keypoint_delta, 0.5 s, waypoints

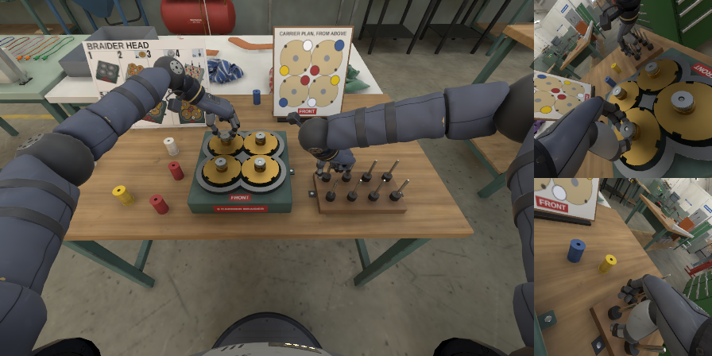R 182 501 421, 0 100 0, 85 0 53, 44, tips 15 17 124, 24 76 126, 7 77 125, -10 41 66, -22 40 59. L -132 459 534, 1 100 1, -100 1 -10, 18, tips 13 -30 123, 23 -66 125, 6 -60 124, -10 -42 58, -22 -41 53. Base. Head 0 52. Camera 570, 0 79 62, 100 0 0

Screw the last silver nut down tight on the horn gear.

R500499499496500497504500502t499499500m500500500r500500500l500500500 L500502496490499496507499498t500506500i500496500m500495500r500501501l500501501 B500500500
